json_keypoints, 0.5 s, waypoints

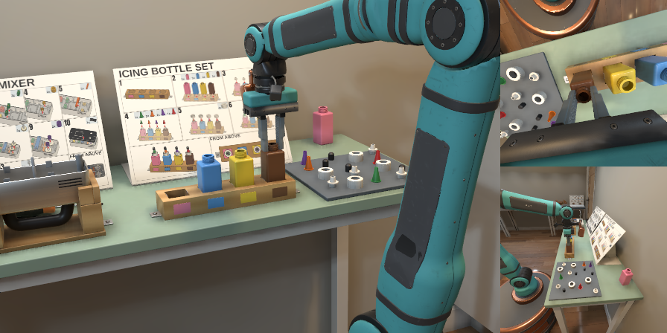R 462 -97 120, -1 0 -100, 39 92 -1, 25. Camera -494 848 506, 70 -64 -31, -68 -73 -4
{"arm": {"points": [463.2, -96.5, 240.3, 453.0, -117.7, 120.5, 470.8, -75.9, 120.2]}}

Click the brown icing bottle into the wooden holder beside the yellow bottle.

{"arm": {"points": [463.2, -95.5, 237.0, 458.1, -105.2, 117.0, 466.1, -86.4, 116.9]}}
